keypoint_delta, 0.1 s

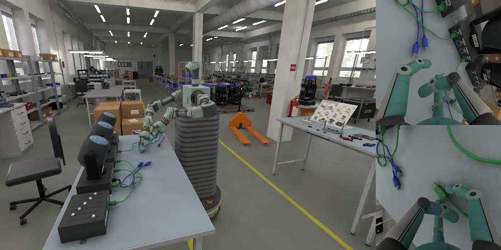R -353 627 1397, -10 77 -64, 11 64 76, 36, tips 0 29 102, 21 13 147, -22 13 146. L -254 486 1245, -62 76 -18, -73 -65 -22, 36, tips 0 -28 102, 22 -12 147, -21 -13 147. Base. Camera 1505, 0 29 96, 100 -1 0

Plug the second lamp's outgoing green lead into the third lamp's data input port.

R500505497499502503498497496t500500499i500500501m500500500 L500500501496496498503502500t500499500i500500500m500499500 B500500500
